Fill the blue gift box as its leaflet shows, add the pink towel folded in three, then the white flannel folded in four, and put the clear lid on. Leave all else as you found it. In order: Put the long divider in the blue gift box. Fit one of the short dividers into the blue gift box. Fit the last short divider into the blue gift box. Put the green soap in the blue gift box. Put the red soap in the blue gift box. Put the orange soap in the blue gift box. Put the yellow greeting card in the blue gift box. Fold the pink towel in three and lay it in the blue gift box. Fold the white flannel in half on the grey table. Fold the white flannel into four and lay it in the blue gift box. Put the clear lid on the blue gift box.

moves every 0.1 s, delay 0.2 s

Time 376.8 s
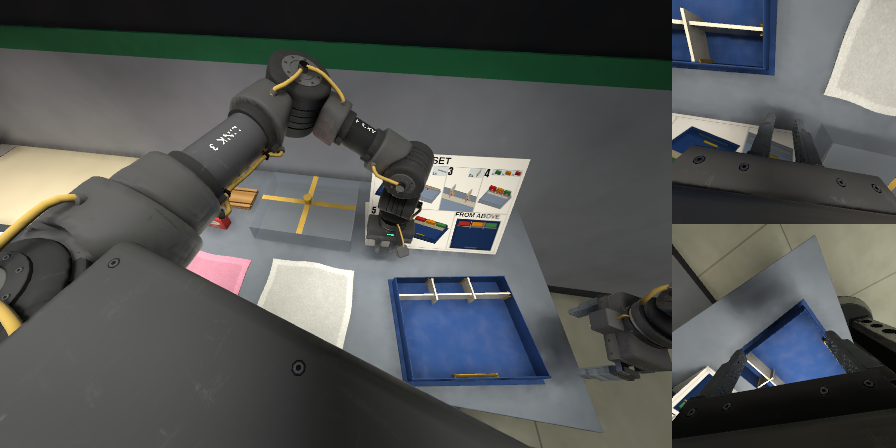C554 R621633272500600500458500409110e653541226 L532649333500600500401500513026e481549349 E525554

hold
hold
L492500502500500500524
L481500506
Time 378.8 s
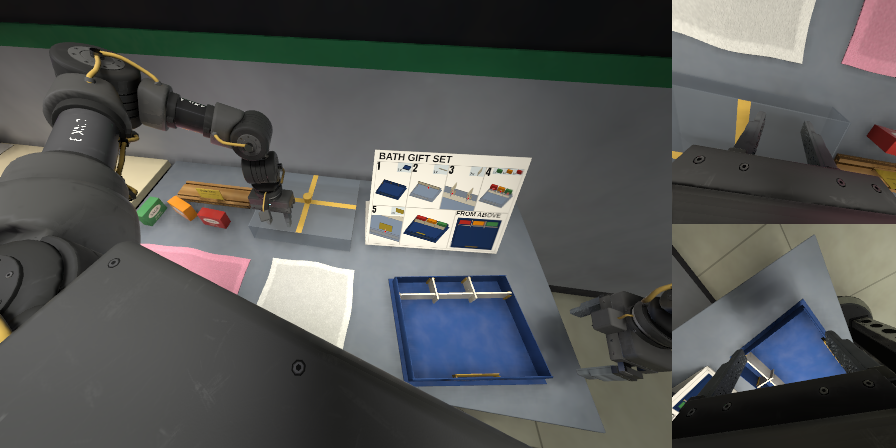C554 R621632271500600500458500409110e653540226 L453648357500600500401500516050e404547350 E525554

L441501517500501500500
L442500518
L443500518
L442500518
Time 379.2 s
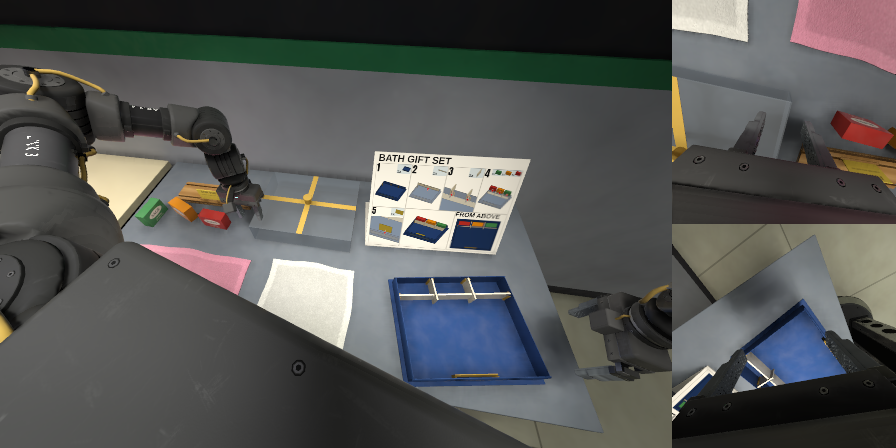C554 R621633271500600500458500409110e653541226 L430649364500600499401501517050e386550339 E525554

L442500516501501501500
L442500515
L442500514
L441500513
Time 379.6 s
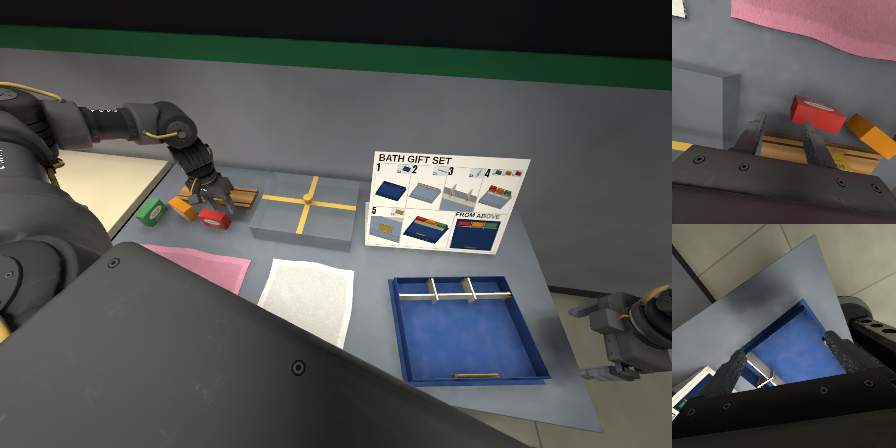C554 R621633271500600500458500409110e653541226 L406649370500600500402500518050e375551329 E525554

L441500511500501500500
L440500510
L440500509
L440500508
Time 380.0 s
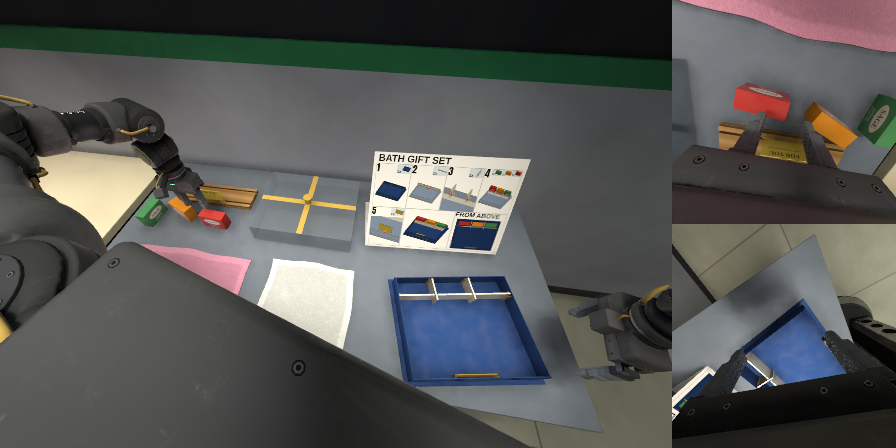C554 R621633271500600500458500409110e653541226 L382649375501600500402501519050e369552323 E525554

L440500506
L440501505
L442501504500501501500
L445501504
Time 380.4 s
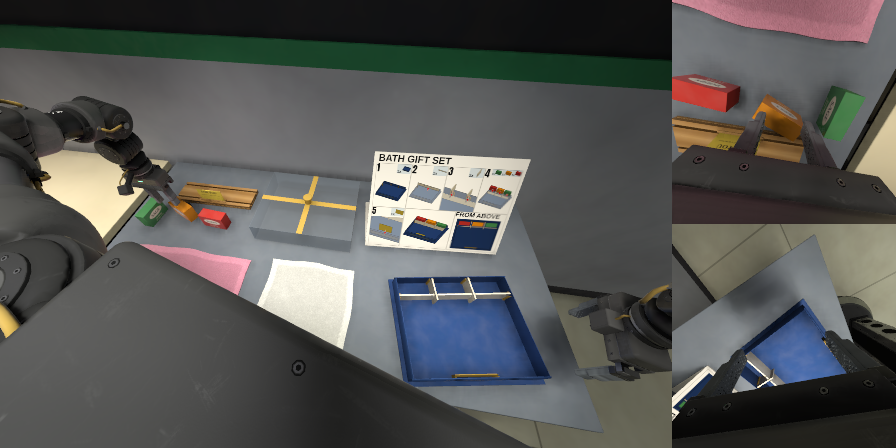C554 R621633271500600500458500409110e653541226 L358649378501600500402501519050e369553323 E525554

L458500504
L473500503501500501500
L486500502
L492499500
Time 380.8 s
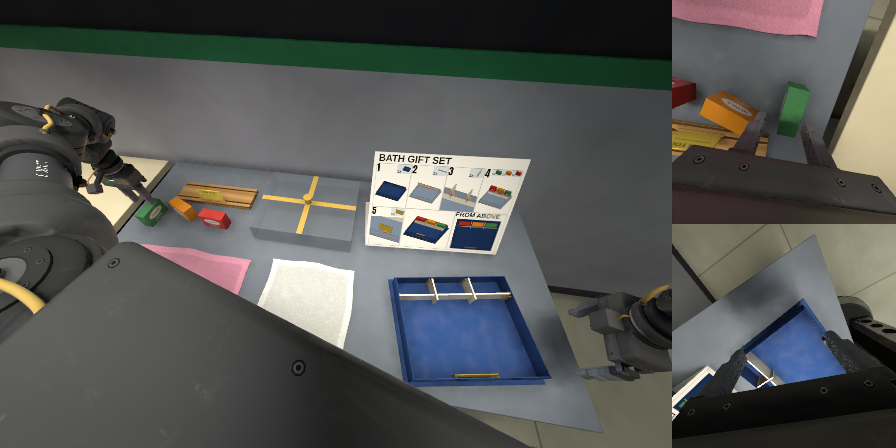C554 R621633271500600500458500409110e654541226 L339650379501600499402501520050e378560332 E525554

hold
L498500501
hold
hold
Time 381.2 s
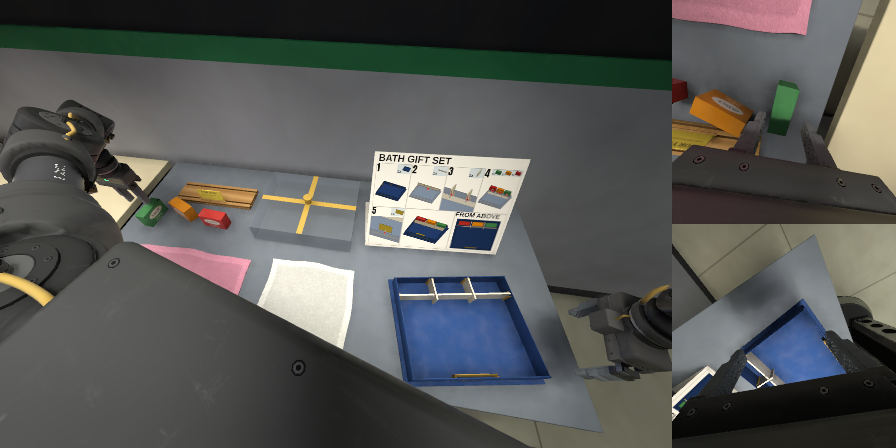C554 R621633272500600500458500409110e653541226 L336649380500600500402500520050e381563334 E525554

hold
hold
L501505499
L502511500500501500500
L502519500
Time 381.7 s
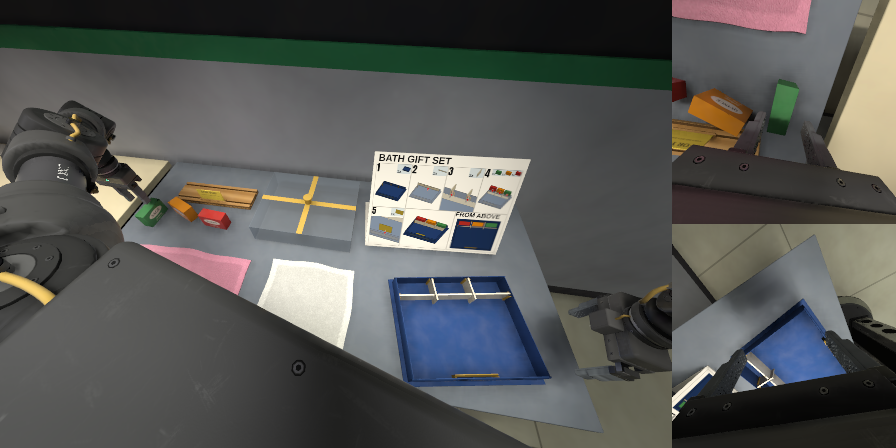C554 R621633271500600500458500409110e653541226 L336650380500600500402500520050e381564334 E525554

L502523501
L501522500
L500516500
L500508500500500500500
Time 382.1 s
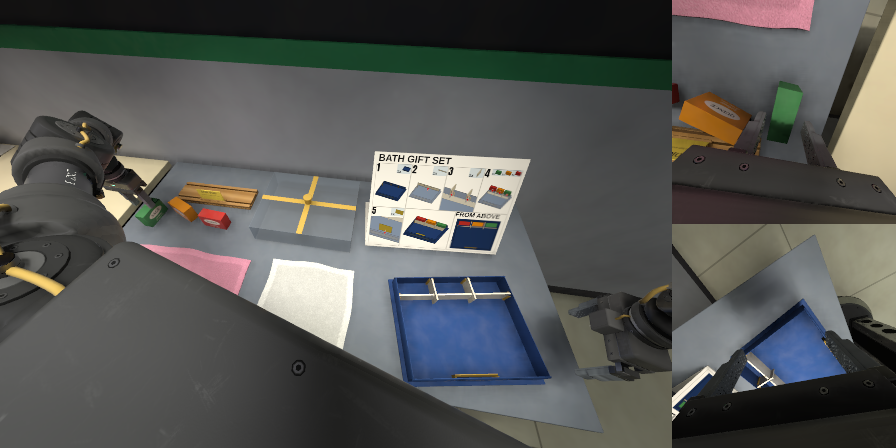C554 R621633271500600500458500409110e653541226 L336656380500600500402500520050e382568334 E525554

hold
hold
hold
L500500500500500500481
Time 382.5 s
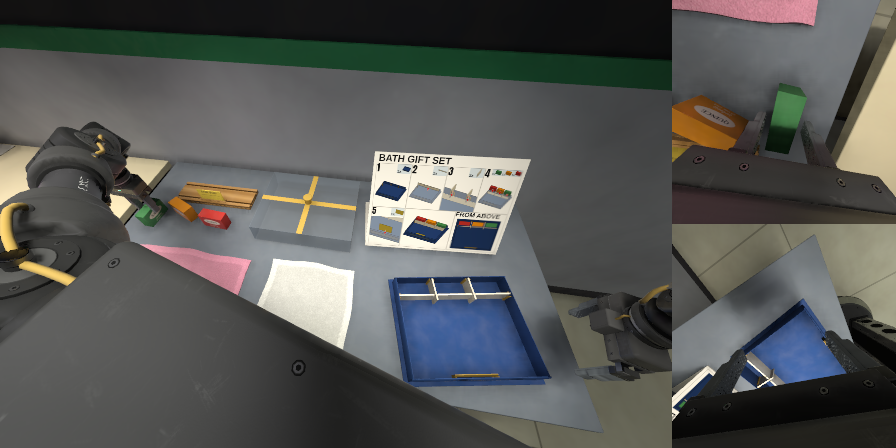C554 R621633271500600500458500409110e653541226 L336661380500600500402500521050e383572334 E525554

hold
hold
hold
hold
hold
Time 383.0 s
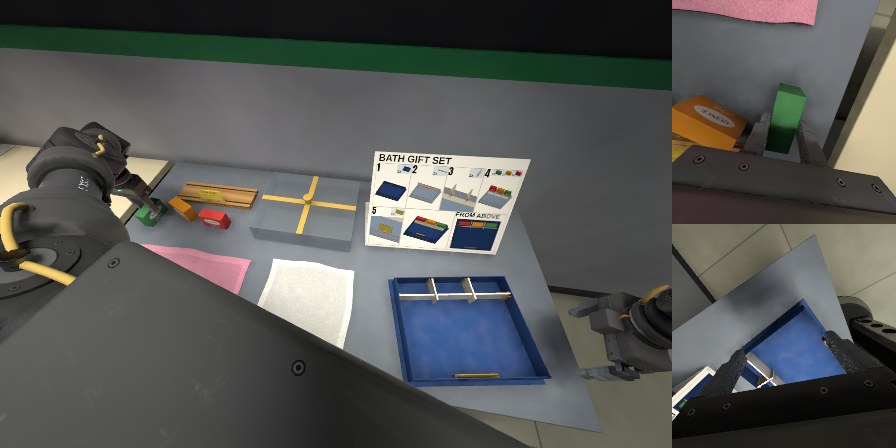C554 R621633271500600500458500409110e653541226 L336661380500600500402500521034e383572334 E525554

hold
L500499499500500500497
hold
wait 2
L500491500
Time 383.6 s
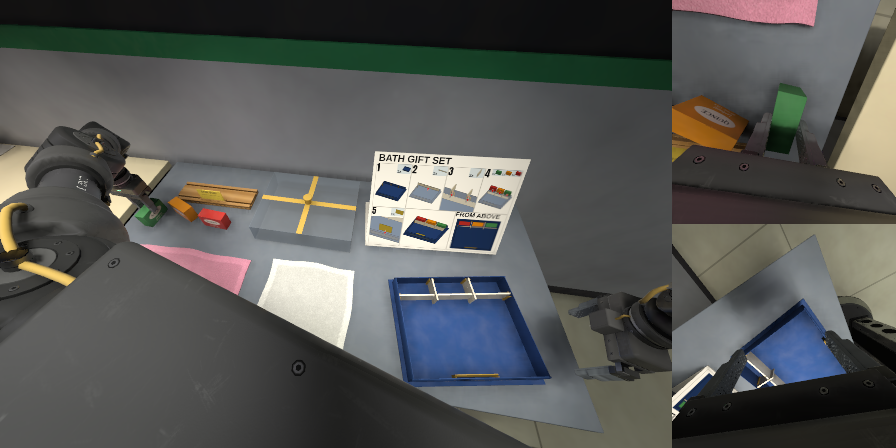C554 R621633271500600500458500409110e653541226 L337661380500600500402500521034e383572333 E525554

L500482500
L501468500
L505458500
L515456502
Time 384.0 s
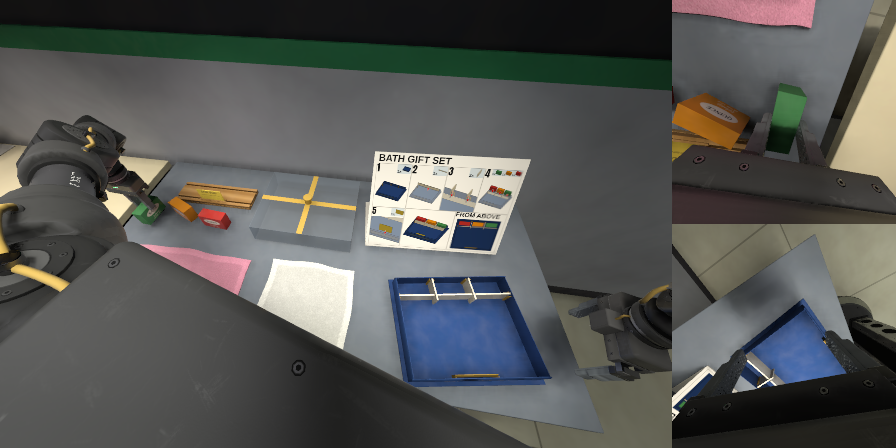C554 R621633271500600500458500409110e654541226 L336656380500600500402500521034e382569333 E525554

L528462504
L543473508
L552482510
L557488510
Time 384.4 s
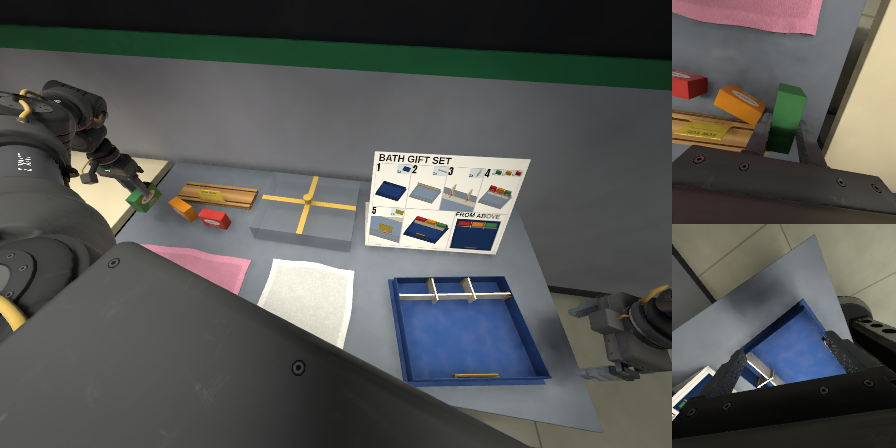C554 R621633271500600500458500409110e653541226 L344640381500600500402500520034e377555331 E525554

L559489509
L559490506
L559490502
L559490498
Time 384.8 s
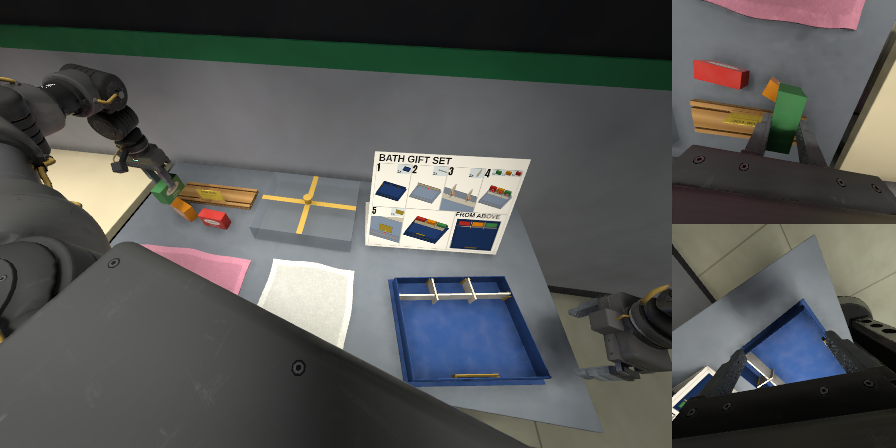C554 R621633271500600500458500409110e653541226 L366636385499600500402499521034e373549327 E525554

L559490495
L559491492e506492506
L557491490e509488508
L556491489e511488510
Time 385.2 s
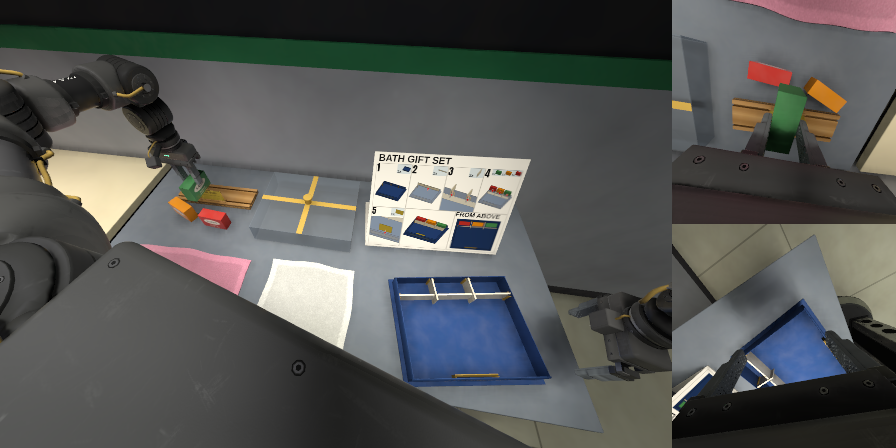C554 R621633271500600500458500409110e653541226 L390632384499600500402499521034e374548328 E525554

L553491488e514488512
L541493490e512489510
L528495494
L513498497
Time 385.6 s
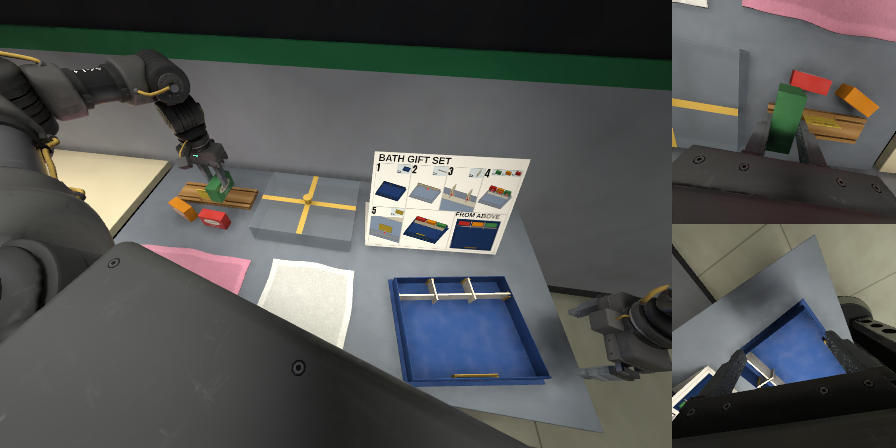C554 R621633271500600500458500409110e653541226 L412628380500600500402500521034e378543332 E525554

hold
hold
hold
hold
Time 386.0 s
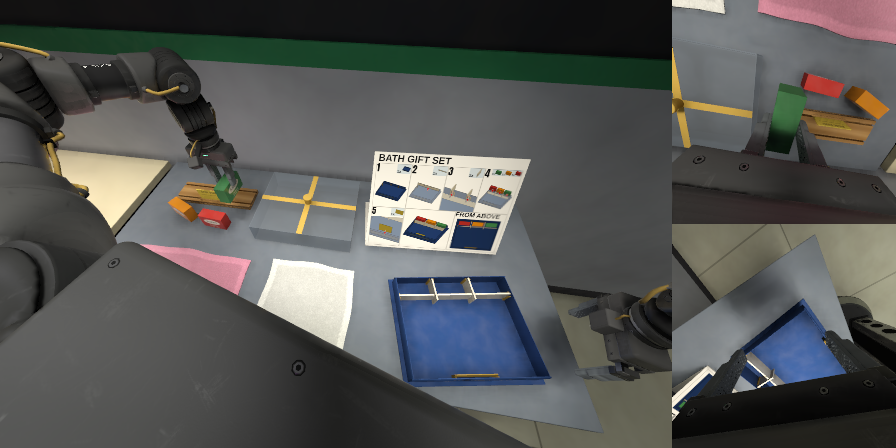C554 R621633271500600500458500409110e653541226 L417628379500600500402500521034e381541334 E525554

B500500496
B500500486
B500500470
R501500499 L502499500 B500500454
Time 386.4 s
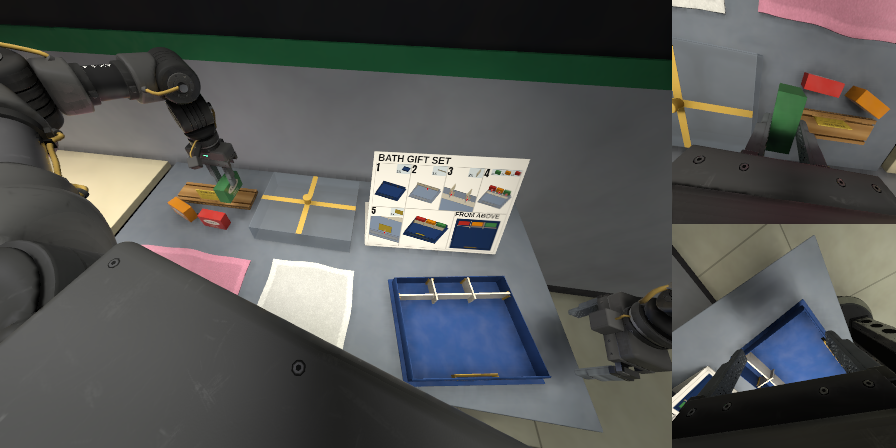C554 R621633271500600500458500409110e653541226 L417628379500600500402500521034e380541333 E525554

R502501498 B500500441
B500500432
R501500498 L502499500 B500500426
B500500425
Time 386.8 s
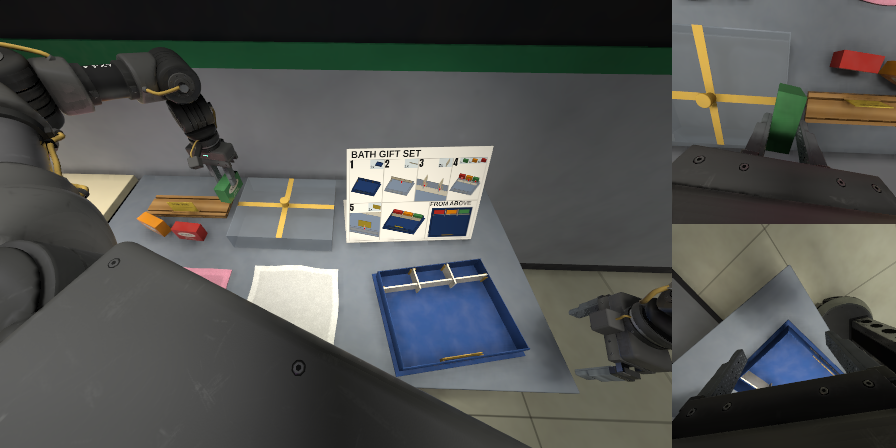C554 R621633271500600500458500409110e653541230 L417628379500600500402500521034e378541331 E525554

L500499500500501500500 B500500427
L500499499 B500500434
R500500500 B500500444
B500500456
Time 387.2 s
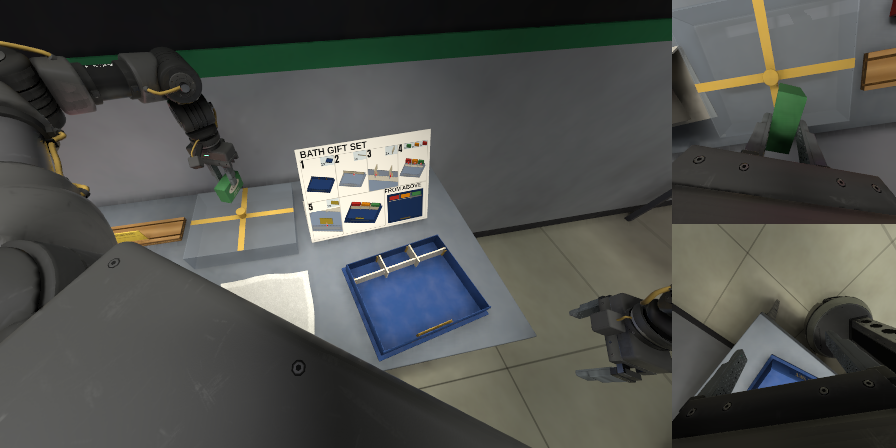C554 R621633271500600500458500409110e653541229 L417628379500600500402500521034e378541332 E525554

L498500500 B500500470
R499500501 B500500486
R498500502 L497500499500499499500
hold
